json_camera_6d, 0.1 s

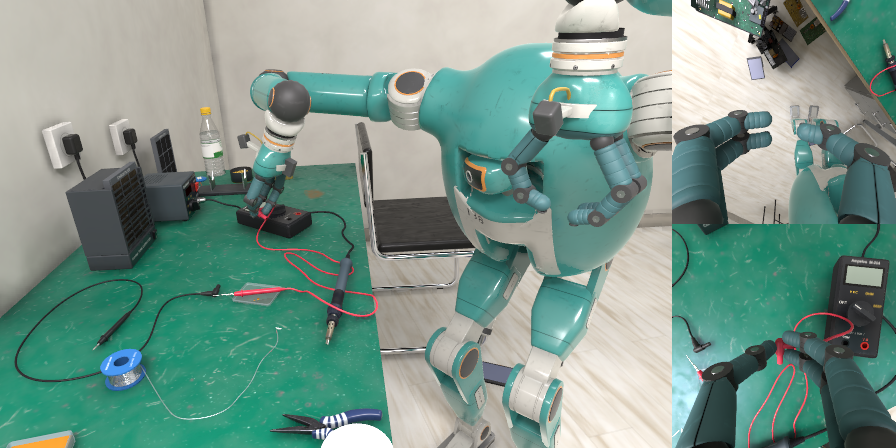R -155 -34 937, -32 77 56, 42 -41 81, 6, tips 0 -17 145, 12 6 146, -12 7 147. L 237 -8 488, 5 91 41, -67 -27 69, 24, tips 0 22 130, 12 -20 131, -12 -19 130. Camera 451, -6 -91 -41
{"right": {"position": [-0.155, -0.034, 0.937], "rotation": [-0.848, -0.494, 0.194, 0.424, -0.412, 0.806], "gripper": 0.006, "thumb": [0.000, -0.017, 0.145], "index": [0.012, 0.006, 0.146], "middle": [-0.012, 0.007, 0.147]}, "left": {"position": [0.237, -0.008, 0.488], "rotation": [-0.741, 0.309, -0.597, -0.670, -0.274, 0.690], "gripper": 0.024, "thumb": [0.000, 0.022, 0.130], "index": [0.012, -0.020, 0.131], "middle": [-0.012, -0.019, 0.130]}}

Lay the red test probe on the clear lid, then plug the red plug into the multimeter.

{"right": {"position": [-0.151, -0.039, 0.943], "rotation": [-0.766, -0.581, 0.275, 0.561, -0.395, 0.728], "gripper": 0.000, "thumb": [0.000, -0.010, 0.143], "index": [0.012, 0.004, 0.145], "middle": [-0.012, 0.000, 0.144]}, "left": {"position": [0.237, -0.008, 0.488], "rotation": [-0.741, 0.308, -0.597, -0.670, -0.274, 0.690], "gripper": 0.024, "thumb": [0.000, 0.022, 0.130], "index": [0.012, -0.020, 0.131], "middle": [-0.012, -0.020, 0.130]}}
